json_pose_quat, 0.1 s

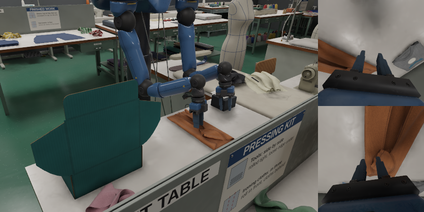R 515 -56 74, 16 0 -99, -23 97 -4, 30. L 509 162 100, 21 0 -98, 86 47 19, 36. Base. Camera 1221 -876 724, -70 55 -46, 61 79 3
{"right": {"position": [0.515, -0.056, 0.074], "rotation": [0.082, -0.118, 0.990, -0.012], "gripper": 0.030}, "left": {"position": [0.509, 0.162, 0.100], "rotation": [0.093, 0.513, 0.852, 0.054], "gripper": 0.036}, "base": [0.000, 0.000, 0.000]}

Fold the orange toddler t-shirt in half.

{"right": {"position": [0.522, -0.068, 0.090], "rotation": [0.101, -0.166, 0.981, -0.018]}, "left": {"position": [0.523, 0.151, 0.101], "rotation": [0.086, 0.542, 0.834, 0.056]}}
